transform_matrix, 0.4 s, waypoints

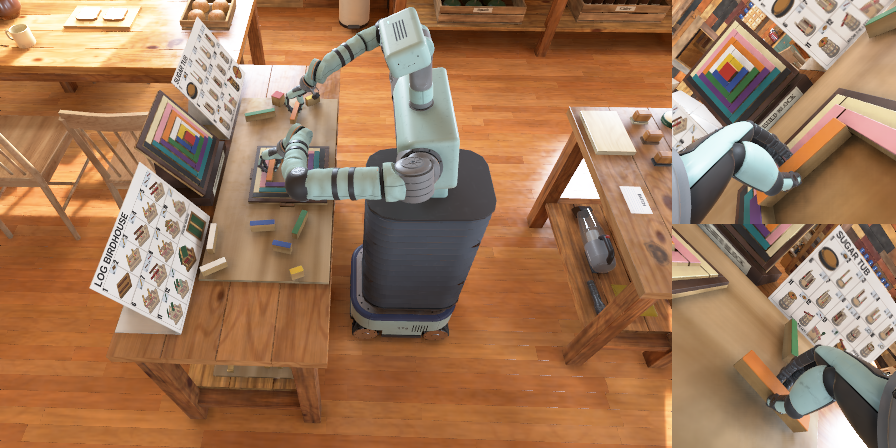R 461 -397 850, 0 0 -100, 100 -10 0, 14, tips 13 27 104, 18 54 105, 4 54 105. L 525 -81 850, 10 -3 -99, -99 0 -10, 14, tips 12 -25 105, 18 -52 106, 3 -53 105. Base. Camera 256 1052 2048, 2 -60 -80, -100 -3 -1
right matrix: 0.100 0.995 -0.002 0.461 0.995 -0.100 0.002 -0.397 0.002 -0.002 -1.000 0.850; gripper: 0.014; thumb: 0.013 0.027 0.104; index: 0.018 0.054 0.105; middle: 0.004 0.054 0.105
left matrix: 0.001 -0.995 0.103 0.525 -1.000 -0.004 -0.031 -0.081 0.031 -0.103 -0.994 0.850; gripper: 0.014; thumb: 0.012 -0.025 0.105; index: 0.018 -0.052 0.106; middle: 0.003 -0.053 0.105
base: 0.000 0.000 0.000

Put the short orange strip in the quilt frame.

right matrix: 0.091 0.996 -0.001 0.463 0.996 -0.091 0.001 -0.397 0.001 -0.002 -1.000 0.851; gripper: 0.000; thumb: 0.015 0.045 0.098; index: 0.017 0.044 0.102; middle: 0.004 0.046 0.103
left matrix: 0.000 -0.995 0.100 0.525 -1.000 -0.003 -0.030 -0.081 0.030 -0.100 -0.994 0.849; gripper: 0.000; thumb: 0.013 -0.045 0.099; index: 0.017 -0.039 0.101; middle: 0.003 -0.047 0.103
base: -0.001 0.000 0.000
